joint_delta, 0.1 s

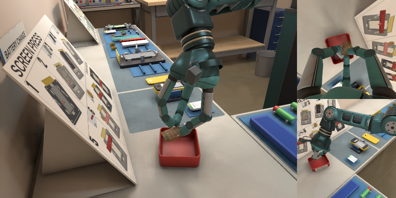R joints 1 35 55 38 -78 69, 644 53 79, 38 -4 -92, 13 -99 10, 20, tips 0 -23 152, 9 5 147, -19 11 152. Torso joints 813. Camera 911 349 364, -49 -72 -49, -81 59 -5

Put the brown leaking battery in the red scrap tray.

R493502478502520493485t500508497i499500500m511493495
